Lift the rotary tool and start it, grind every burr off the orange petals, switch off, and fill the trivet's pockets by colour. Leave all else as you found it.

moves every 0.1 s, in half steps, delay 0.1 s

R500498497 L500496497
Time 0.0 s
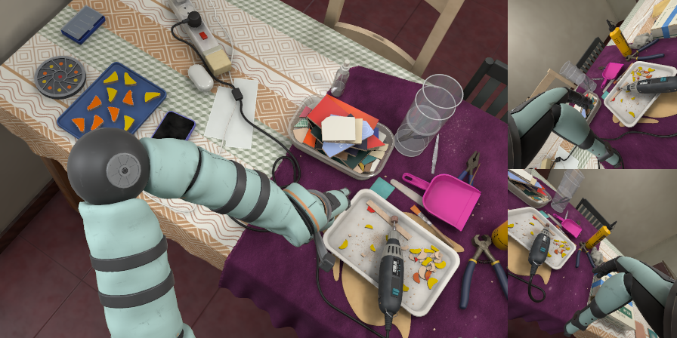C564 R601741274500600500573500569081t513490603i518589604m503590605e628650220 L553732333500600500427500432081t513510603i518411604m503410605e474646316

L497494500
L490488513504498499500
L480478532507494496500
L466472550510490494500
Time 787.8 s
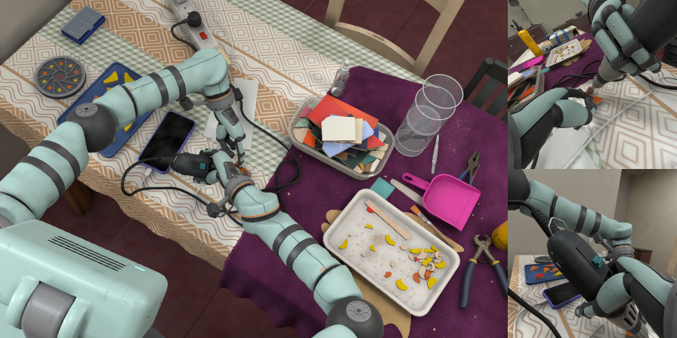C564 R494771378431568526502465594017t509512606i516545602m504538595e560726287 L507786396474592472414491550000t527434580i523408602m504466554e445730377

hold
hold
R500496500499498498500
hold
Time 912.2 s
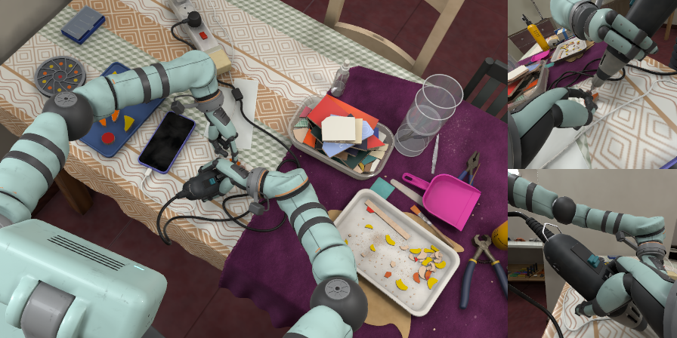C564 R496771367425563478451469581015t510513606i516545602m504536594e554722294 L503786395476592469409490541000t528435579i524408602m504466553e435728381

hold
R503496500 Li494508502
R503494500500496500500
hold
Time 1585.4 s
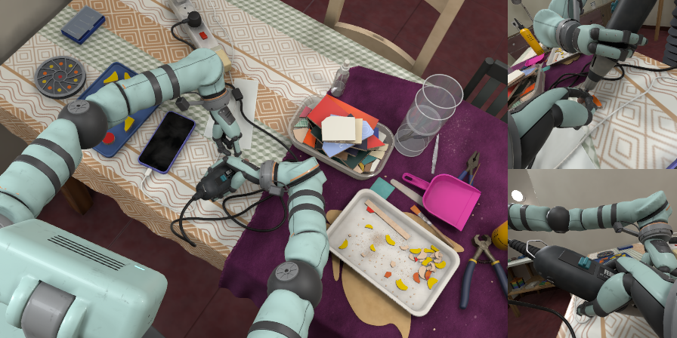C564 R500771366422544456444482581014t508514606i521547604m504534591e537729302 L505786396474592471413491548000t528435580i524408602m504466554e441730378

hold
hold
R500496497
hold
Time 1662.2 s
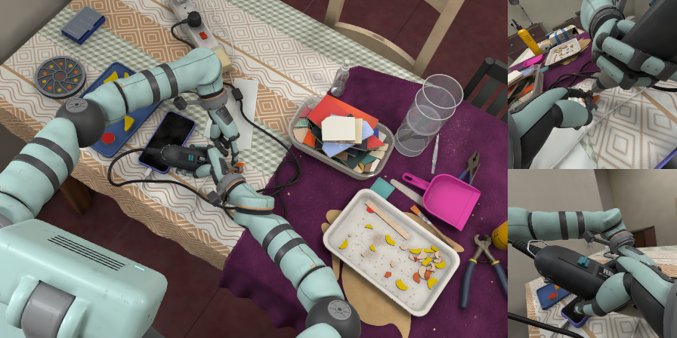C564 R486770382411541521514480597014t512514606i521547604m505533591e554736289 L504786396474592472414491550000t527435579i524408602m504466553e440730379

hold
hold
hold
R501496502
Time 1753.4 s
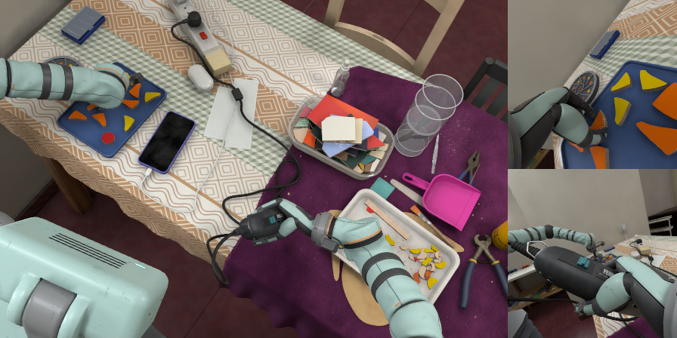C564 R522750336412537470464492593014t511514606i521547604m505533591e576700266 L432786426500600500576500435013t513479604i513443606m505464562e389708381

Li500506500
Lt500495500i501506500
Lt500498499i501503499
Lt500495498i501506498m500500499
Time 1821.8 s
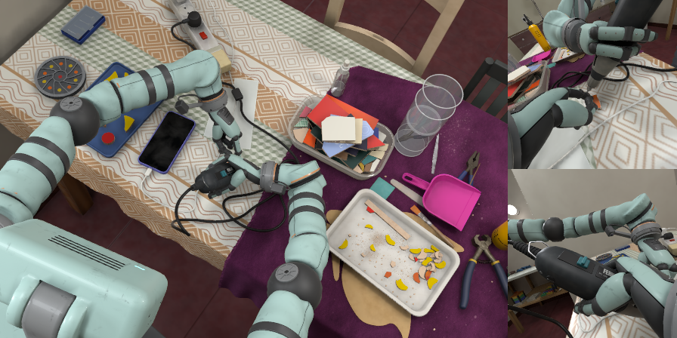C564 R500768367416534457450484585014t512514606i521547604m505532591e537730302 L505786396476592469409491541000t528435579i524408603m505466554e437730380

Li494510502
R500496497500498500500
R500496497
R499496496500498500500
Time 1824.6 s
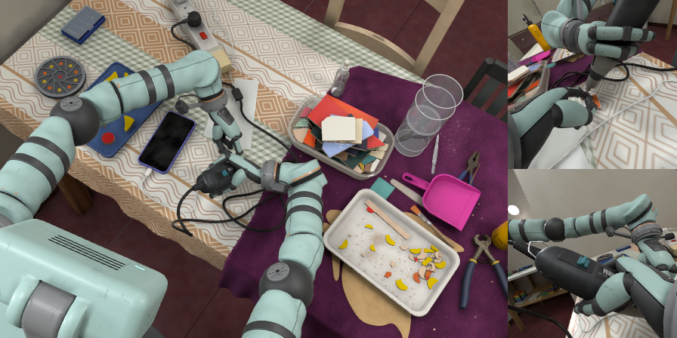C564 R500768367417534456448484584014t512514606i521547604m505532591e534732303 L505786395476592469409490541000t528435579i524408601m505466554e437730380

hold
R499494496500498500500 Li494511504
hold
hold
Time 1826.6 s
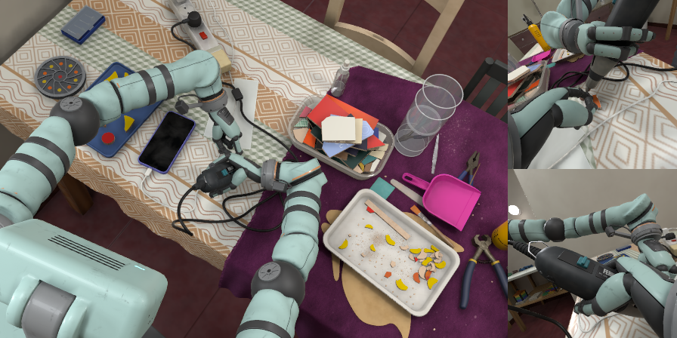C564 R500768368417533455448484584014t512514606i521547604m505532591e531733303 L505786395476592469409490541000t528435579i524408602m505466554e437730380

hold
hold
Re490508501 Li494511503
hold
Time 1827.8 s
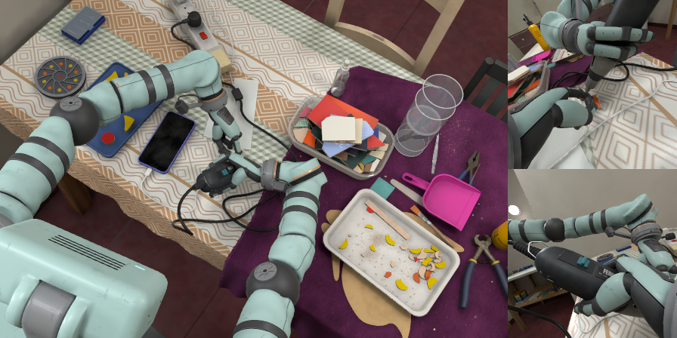C564 R500768368417534455448484584014t512514606i521547604m505532591e529734303 L505786396476592469409490541000t528435579i524408602m505466554e437730380

hold
R499494496
hold
hold
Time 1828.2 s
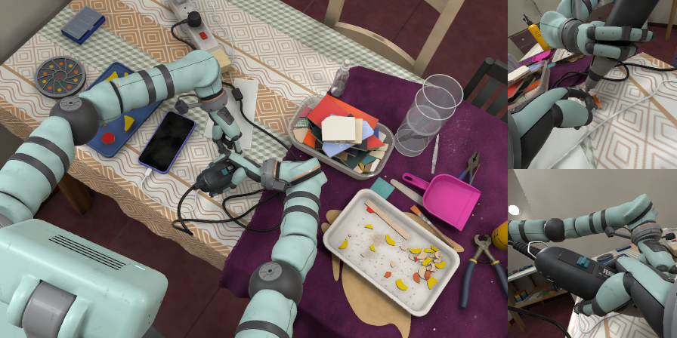C564 R500768368417534455448484584013t512514606i521547604m505532591e530734303 L505786396476592469409490541000t528435579i524408602m505466554e437730380

R500494494
Li493511502
R499494496
hold
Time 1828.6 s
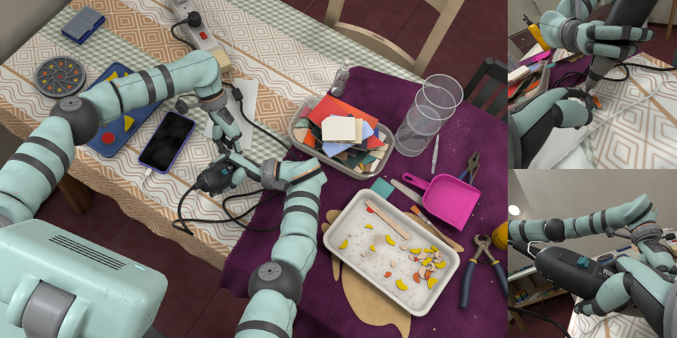C564 R500768368417533455448484584013t512514606i521547604m505532591e530734303 L505786396476592469409490541000t528435579i524408602m505466554e437730380

R500496494e492504499
hold
hold
hold
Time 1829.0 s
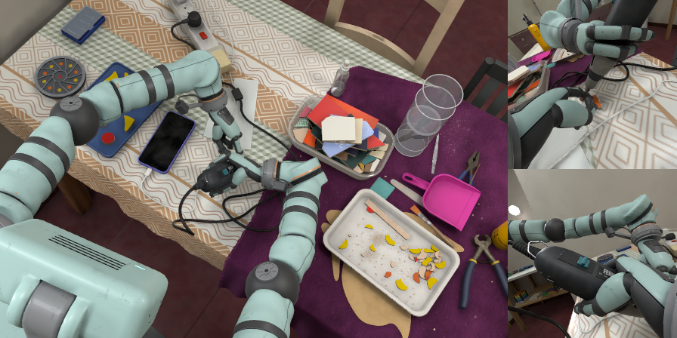C564 R500768368417533455448484584013t512514606i521547604m505532591e528735304 L505786395476592469409490541000t528435579i524408601m505466554e437730380

Li493511504
R505494496
R509492495499502498500e529490494
R518486484e589472475
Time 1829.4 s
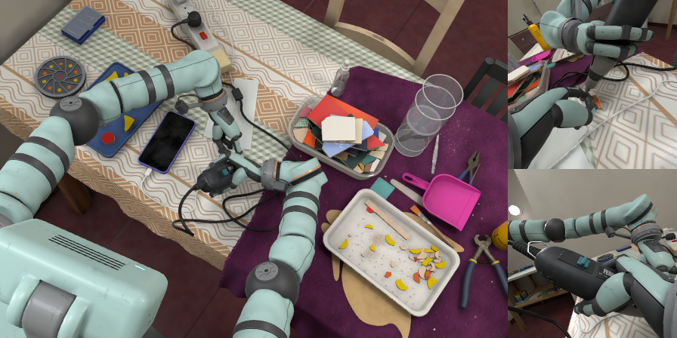C564 R500768368417533455448484584013t512514606i521547604m505532591e529734304 L505786396476592469409490541000t528435579i524408602m505466554e437730380

R528474471500504497500e618462457
R540464451499508496500e627454437
R548454433499512496500e627448418
R551452420496514495500e613446407 L493508495
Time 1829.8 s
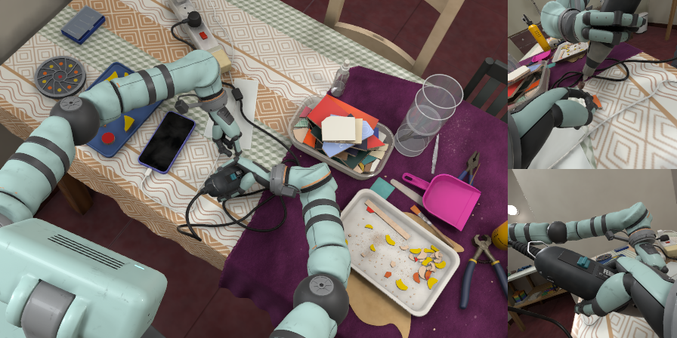C564 R507762360416535458451486586013t512514606i521547604m505533591e559724289 L505786396476592469409491541000t528435579i524408602m505466554e437730380

R552450419495514497500e591446407 L495498497
R551450420496514495500 L496486495508496509500
R547454423496512495500 L496476495508488506500i496510502
R536462438496510495500 L499476493511472504500i499508501
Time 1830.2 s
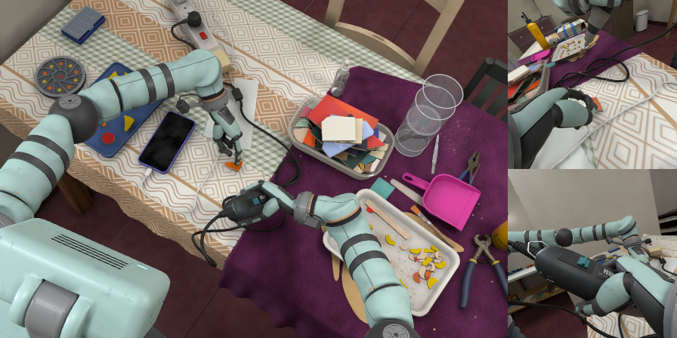C564 R516754345413536466460489591013t512514606i521547604m505533591e573715273 L505785395474592470409488540000t528435579i519414604m505466554e436729381

R522472455497506497500 L504482489514456504500i504495499e455476515
R511484475 L507490486514450501500i505491498
L508492488516448500500i505491498
L509494489516448500500i503493498
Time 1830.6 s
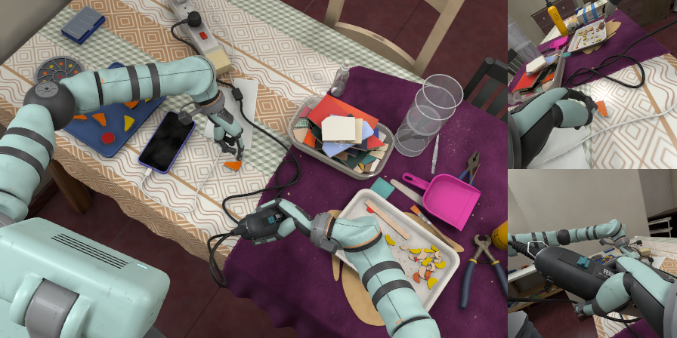C564 R522749336412537470465491593013t512514606i521547604m505533591e579709261 L507781393482595473402483506000t528435579i522413604m505466554e423722384

L511494488516446500500
L510492487516446500500
L510492487516448500500
L510494487516448500500
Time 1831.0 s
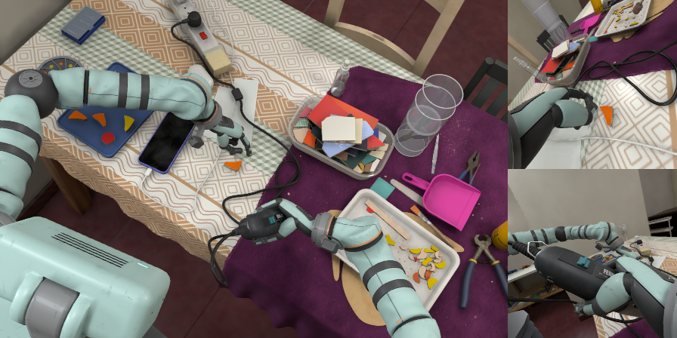C564 R522749336412537470465492593013t512514606i521547604m505533591e579709261 L509781391491597479408484465000t528435579i524408602m505466554e420716386

R500496497 L510494487516446500500
R500496497499502498500 L511492488516446500500
L511492488516446500500
L511492485516446500500
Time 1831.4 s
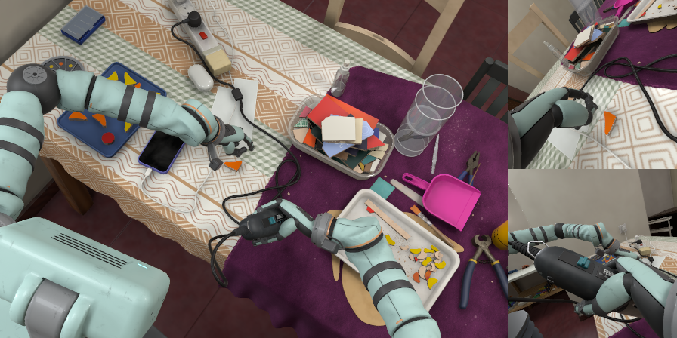C564 R522749336412537470465492593013t512514606i521547604m505533591e579709261 L512780390497599487426489434000t528435579i524408602m505466554e423714385

L511494485516446500500
L511494488513454500500
L506496492508466501500
L503496495506482500500
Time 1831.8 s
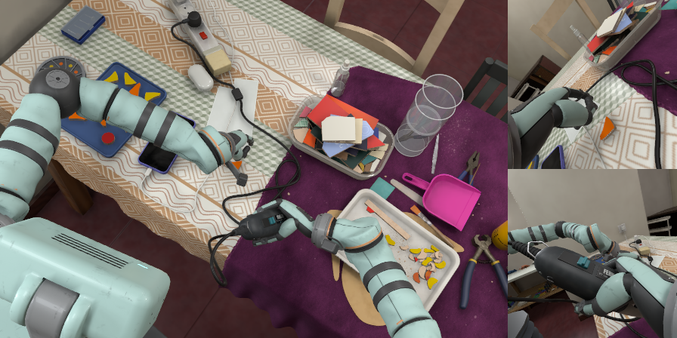C564 R522749336412537470465492593013t512514606i521547604m505533591e579708261 L514779387500600498456498410000t528435579i524408602m505466554e433714384

L499496496503494500500
hold
hold
hold
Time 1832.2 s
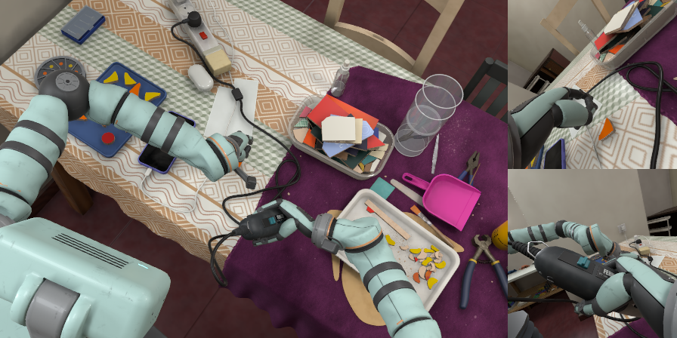C564 R522749336412537470465492593013t512514606i521547604m505533591e579708260 L515779387500600500463500407000t528435579i524408602m505466554e436714383

hold
L499498498
L497500500
hold
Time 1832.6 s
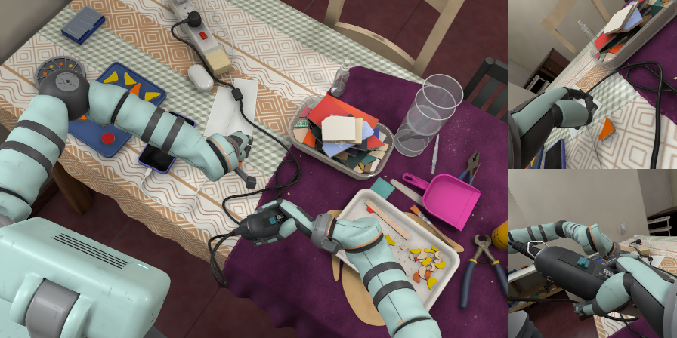C564 R522749336412537470465492593013t512514606i521547604m505533591e579708260 L515779387500600500463500407000t528435579i524408602m505466554e436714383

hold
hold
hold
L505498506500492500500
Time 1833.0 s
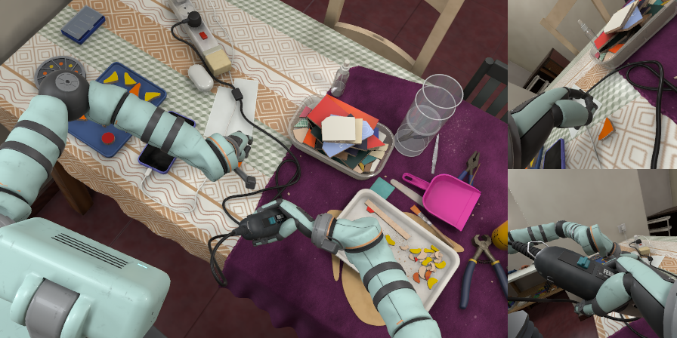C564 R522749336412537470465492593013t512514606i521547604m505533591e579708260 L515779387500600500463500407000t528435579i524408602m505466554e436715383

L516498518500484500500
L526496531500474500500
L532496538500468500500
L528494534500474500500
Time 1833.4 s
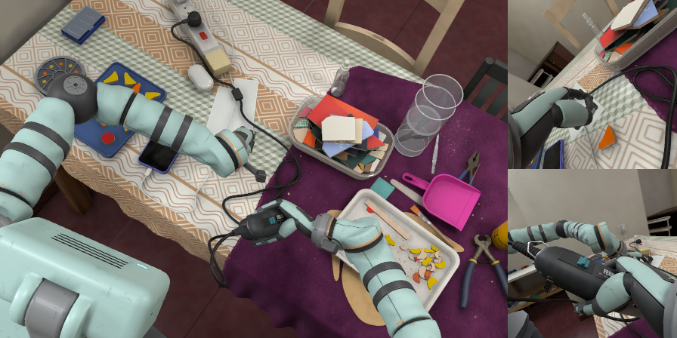C564 R522749336412537470465492593013t512514606i521547604m505533591e579708261 L519779392499600500478499403000t528435579i524408602m505466554e444716381

L519494523502482499500
L509496511502490499500
hold
hold
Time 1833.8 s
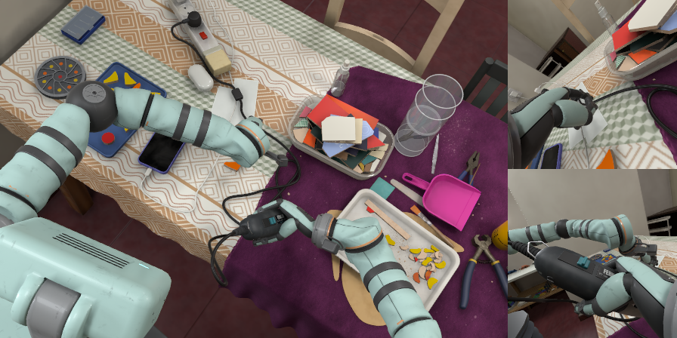C564 R522749336412537470465492593013t512514606i521547604m505533591e579708260 L523779397499600500489499401000t528435579i524408602m505466554e448716379

hold
hold
hold
hold
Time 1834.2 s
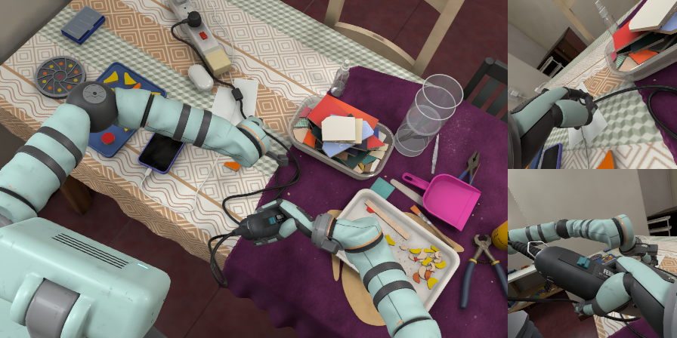C564 R522749336412537470465492593013t512514606i521547604m505533591e579708260 L523779397500600500489500401000t528435579i524408602m505466554e448716379

hold
hold
hold
hold
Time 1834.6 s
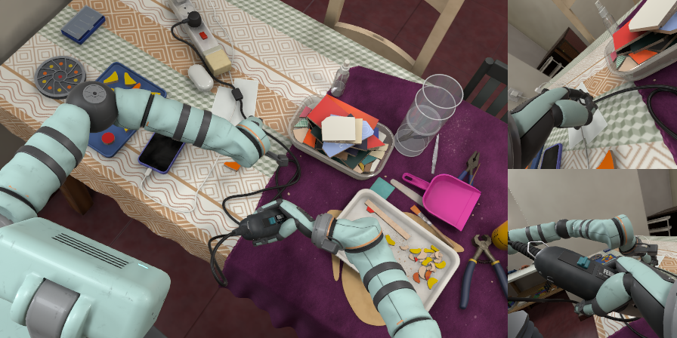C564 R522749336412537470465492593013t512514606i521547604m505533591e579708260 L523779397500600500489500401000t528435579i524408602m505466554e448716379

hold
hold
hold
hold
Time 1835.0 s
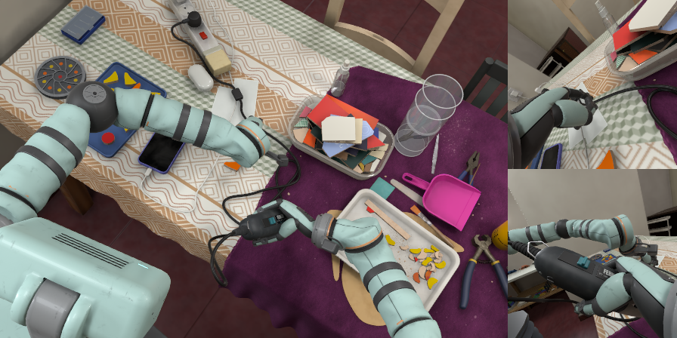C564 R522749336412537470465492593013t512514606i521547604m505533591e579708260 L523779397500600500489500401000t528435579i524408602m505466554e448716379

hold
hold
hold
hold
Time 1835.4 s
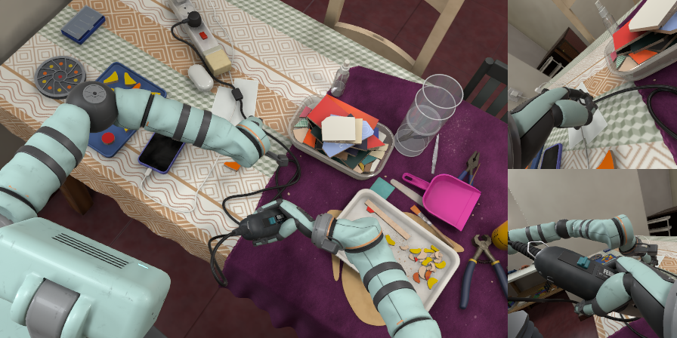C564 R522749336412537470465492593013t512514606i521547604m505533591e579708260 L523779397500600500489500401000t528435579i524408602m505466554e448716379

hold
hold
hold
hold
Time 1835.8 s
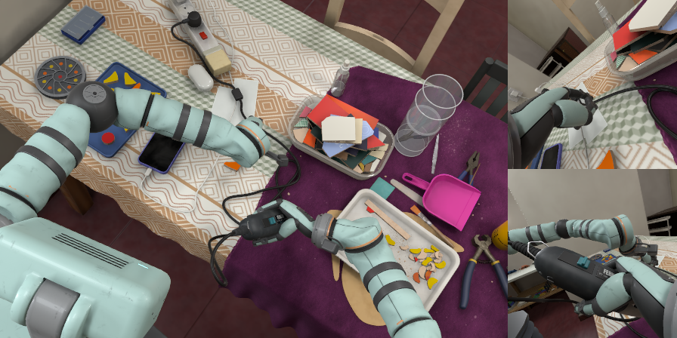C564 R522749336412537470465492593013t512514606i521547604m505533591e579708260 L523779397500600500489500401000t528435579i524408602m505466554e448716379

hold
hold
Lt499500501
Lt499508509i498500500
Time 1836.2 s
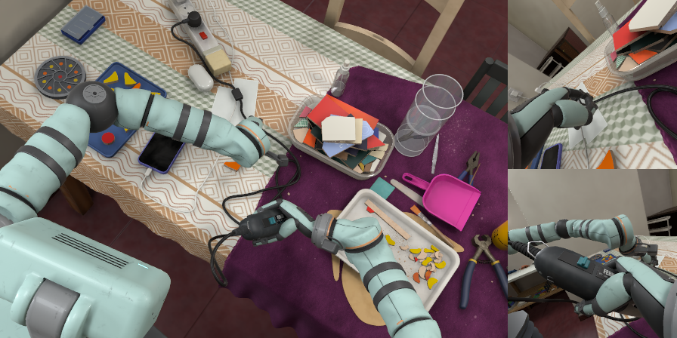C564 R522749336412537470465492593013t512514606i521547604m505533591e579708260 L523779397500600500489500401000t528435579i524408602m505466554e448716379

Lt496531524i494501501m500500503
Lt491555525i492503501m501500505
Lt489564514i493503501m501498507
Lt489548503i495503501
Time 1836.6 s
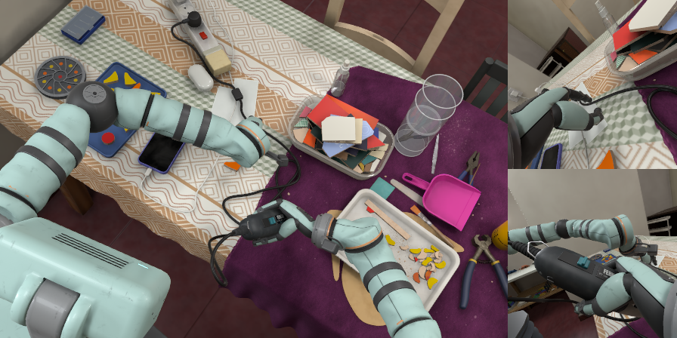C564 R522749336412537470465492593013t512514606i521547604m505533591e579708260 L523779397500600500489500401022t522472605i517409603m505466558e448716379

Lt493527497m500498504
Lt496512497i498501500
hold
L495496497t499494501i499503501
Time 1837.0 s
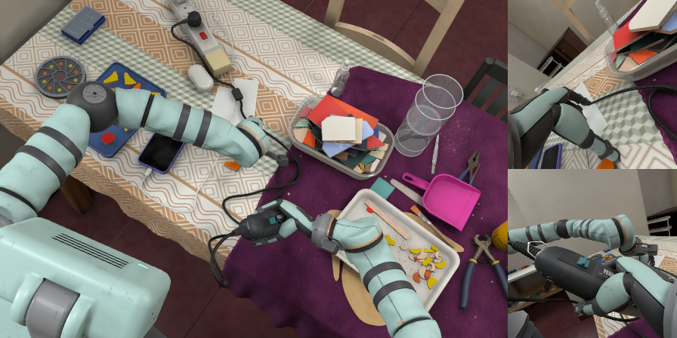C564 R522749336412537470465492593013t512514606i521547604m505533591e579708260 L523779397500600500489500401058t514509604i513412604m505464562e448716379

L488498489t500487501i500507501
L476500478t500485501i500511501e491494505
L463504466t500488500i500511500
L458504460t500489500i500509500
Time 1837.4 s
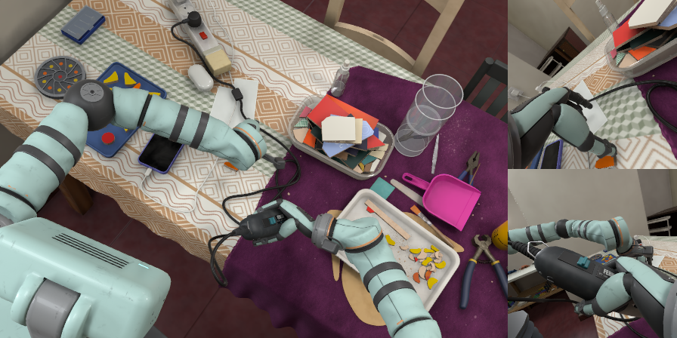C564 R522749336412537470465492593013t512514606i521547604m505533591e579708260 L520780394500600500489500401040t513496605i513423606m505464563e444715380

L466502466t500488500i500509500
L476502478t500488500i500510500
L488500489t500491500i500510500
Lt500502499i500502499
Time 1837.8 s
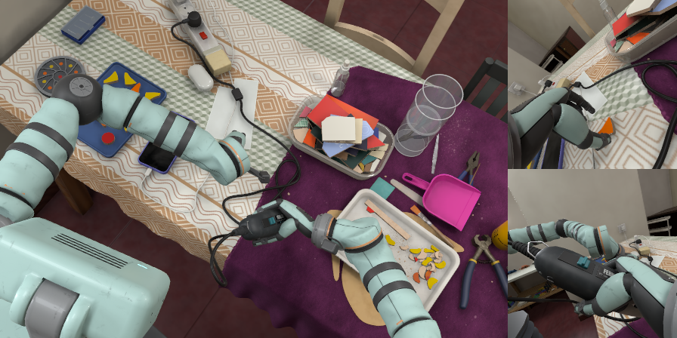C564 R522749336412537470465492593013t512514606i521547604m505533591e579708260 L514781388500600500489500401024t513485605i513433606m505464563e441714381

Lt500490497i501514497m500500498
L497496497t500498500i500505500m499500500
L497498497t500491498i501510498m500500499
L499506498t499503501i499498501m500500501
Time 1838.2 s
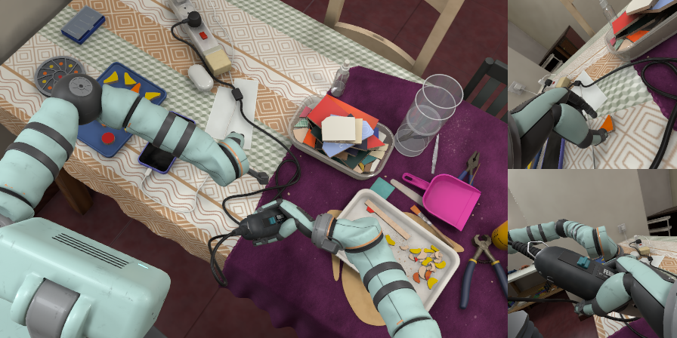C564 R522749336412537470465492593013t512514606i521547604m505533591e579708261 L514781388500600500489500401011t513478603i513445604m505464562e441714382

L499514498t499502501
L499518498i499496501
L499518498
L499514498
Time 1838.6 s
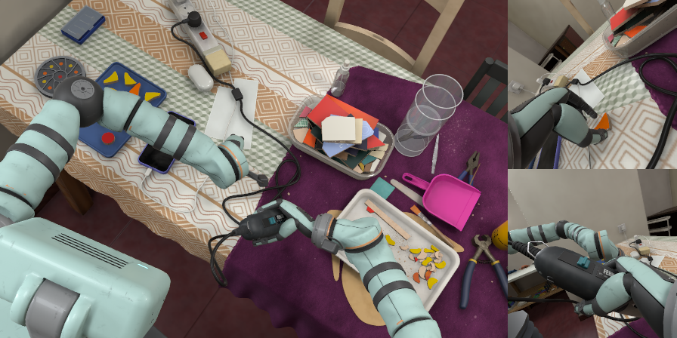C564 R522749336412537470465492593013t512514606i521547604m505533591e579708261 L514785388500600500489500401013t512479604i513443605m505464562e442717381

L497508500
hold
hold
hold
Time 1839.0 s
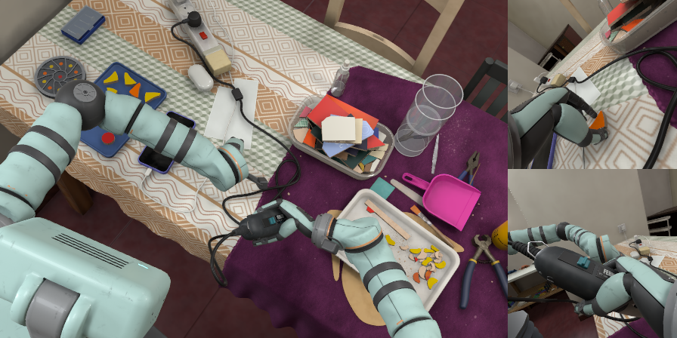C564 R522749336412537470465492593013t512514606i521547604m505533591e579708260 L514787388500600500489500401014t512479605i513442605m505464563e442718381

hold
hold
L497494497
hold
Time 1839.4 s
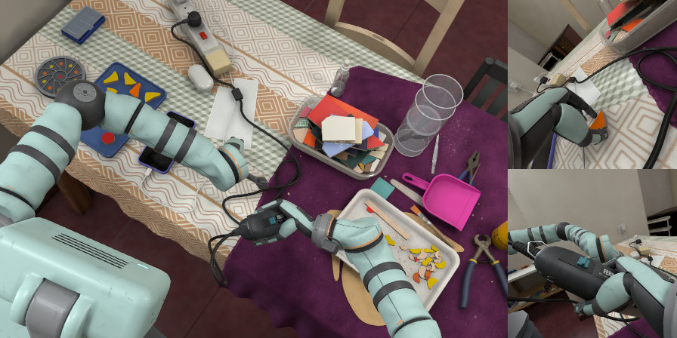C564 R522749336412537470465492593013t512514606i521547604m505533591e579708260 L514787388500600500489500401014t512479605i513442605m505464563e442718381

L499496498
hold
hold
Lt500496500i500503500
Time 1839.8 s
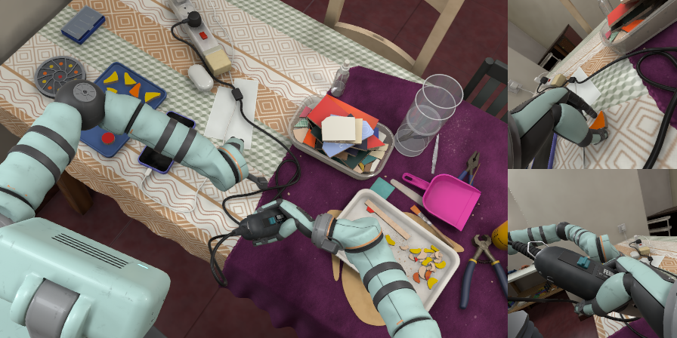C564 R522749336412537470465492593013t512514606i521547604m505533591e579708260 L514787388500600500489500401014t512479605i513442605m505464563e442718381

Lt500493500i500505500
Li500505500
Lt500494500i500505500
Lt501497499i501503499
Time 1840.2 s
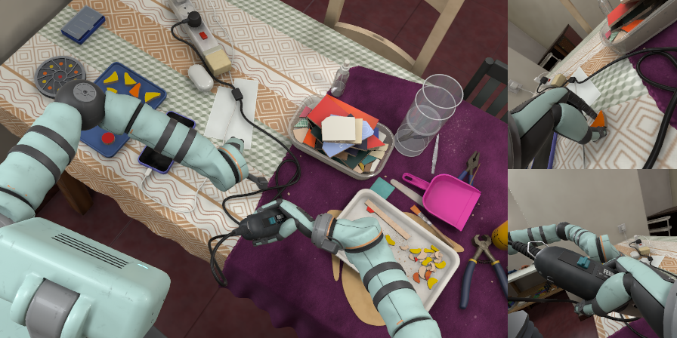C564 R522749336412537470465492593013t512514606i521547604m505533591e579708260 L514787388500600500489500401008t512475605i513445606m505464563e442718381

Lt501496498i501505498m500500498
Lm500500497
Lt500494499i500506499
Lt500493499m500500497
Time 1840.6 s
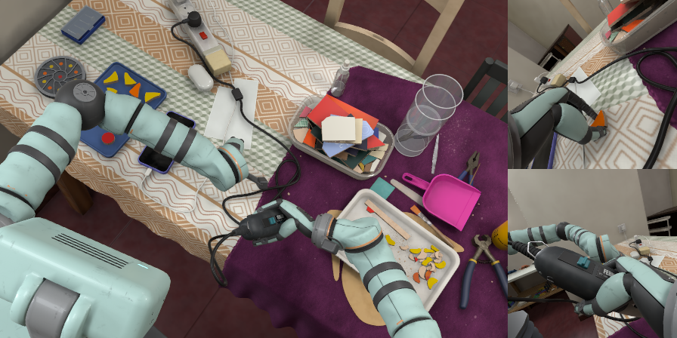C564 R522749336412537470465492593013t512514606i521547604m505533591e579708261 L514787388500600500489500401007t513474604i513447605m505464560e442718381

hold
Li501506499m500500498
Lm500500498
Li501507498
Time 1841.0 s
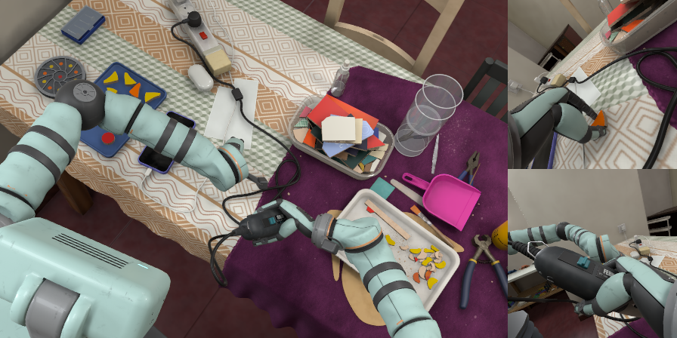C564 R522749336412537470465492593013t512514606i521547604m505533591e579708260 L514787388500600500489500401006t513474605i513446606m505463558e442718381

hold
hold
L497494497502506499500
L497494497502514499500
